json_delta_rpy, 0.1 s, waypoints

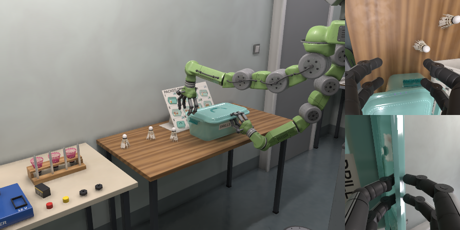R 587 -24 163, 88 -19 43, -42 9 90, 4, tips 19 -12 147, 18 9 143, -18 8 143, -18 -11 147. L 746 237 231, 17 -4 -98, 96 -22 18, 65, tips 19 41 146, 18 -41 147, -18 -40 146, -18 40 147. Base. Camera -330 1610 791, 62 -72 -32, -76 -65 -1

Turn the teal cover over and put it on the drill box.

{"right": {"position": {"x": 0.6, "y": -0.3, "z": 0.1}, "rotation": {"roll": 0.1, "pitch": 0.4, "yaw": -0.1}, "grip": 0.05, "thumb": {"thumb_x": 0.0, "thumb_y": -0.9, "thumb_z": -1.0}, "index": {"index_x": 0.0, "index_y": 2.5, "index_z": 0.0}, "middle": {"middle_x": 0.0, "middle_y": 3.1, "middle_z": 0.0}, "ring": {"ring_x": 0.0, "ring_y": -1.4, "ring_z": -1.0}}, "left": {"position": {"x": 0.5, "y": -0.4, "z": -0.1}, "thumb": {"thumb_x": 0.0, "thumb_y": -0.4, "thumb_z": 0.0}, "index": {"index_x": 0.0, "index_y": 0.2, "index_z": 0.0}, "middle": {"middle_x": 0.0, "middle_y": -0.3, "middle_z": 0.0}, "ring": {"ring_x": 0.0, "ring_y": -0.1, "ring_z": 0.0}}, "base": {"forward": -0.3, "left": 0.4, "turn_left": 0.0}}
